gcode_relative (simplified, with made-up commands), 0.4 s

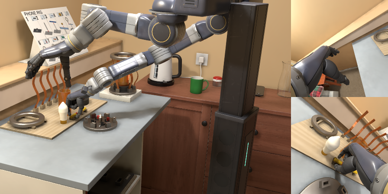R 571 172 33, 13 3 -99, 96 23 14, 13, tips 15 27 124, 15 67 126, 6 43 74, -10 40 66, -22 39 60. L 312 518 321, 17 9 -98, -86 -47 -20, 96, tips 15 12 123, 21 -106 124, 4 -106 125, -13 -107 122, -28 -104 102. Base. Camera -532 1236 637, 53 -79 -32, -82 -57 4

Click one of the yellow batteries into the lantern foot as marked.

T1 G91 G1 X-0.2 Y-0.3 Z-2.4 A0.0 B0.0 C0.0 S2.6
T1 M100 (thumb) 0.2 4.7 0.0
T1 M100 (index) 0.2 -6.2 0.1
